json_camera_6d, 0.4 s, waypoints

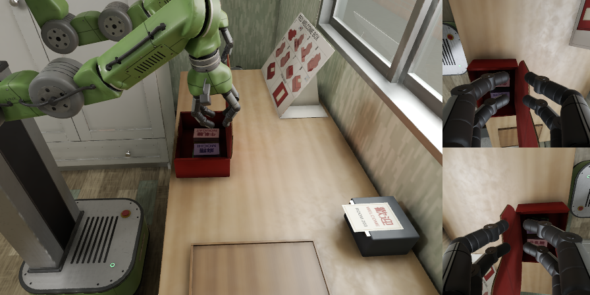R -6 -72 703, 16 64 75, -99 8 14, 19, tips 18 -17 146, 18 17 145, -18 17 145, -18 -17 146. L -12 -289 959, 12 85 51, 99 -11 -5, 20, tips 19 18 146, 18 -18 146, -18 -18 146, -18 17 146. Base. Camera 646, 0 -76 -65
{"right": {"position": [-0.006, -0.072, 0.703], "rotation": [-0.030, 0.763, -0.646, -0.987, 0.080, 0.140], "gripper": 0.019, "thumb": [0.018, -0.017, 0.146], "index": [0.018, 0.017, 0.145], "middle": [-0.018, 0.017, 0.145], "ring": [-0.018, -0.017, 0.146]}, "left": {"position": [-0.012, -0.289, 0.959], "rotation": [-0.012, -0.516, 0.856, 0.992, -0.111, -0.053], "gripper": 0.020, "thumb": [0.019, 0.018, 0.146], "index": [0.018, -0.018, 0.146], "middle": [-0.018, -0.018, 0.146], "ring": [-0.018, 0.017, 0.146]}, "base": [0.000, 0.000, 0.000]}

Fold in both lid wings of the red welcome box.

{"right": {"position": [0.025, -0.065, 0.712], "rotation": [0.039, 0.772, -0.634, -0.999, 0.047, -0.003], "gripper": 0.022, "thumb": [0.018, -0.019, 0.147], "index": [0.018, 0.019, 0.146], "middle": [-0.018, 0.019, 0.146], "ring": [-0.018, -0.019, 0.147]}, "left": {"position": [0.013, -0.271, 0.955], "rotation": [-0.027, -0.506, 0.862, 0.999, -0.046, 0.005], "gripper": 0.022, "thumb": [0.019, 0.019, 0.146], "index": [0.018, -0.019, 0.147], "middle": [-0.018, -0.019, 0.147], "ring": [-0.018, 0.019, 0.146]}, "base": [0.000, 0.000, 0.000]}
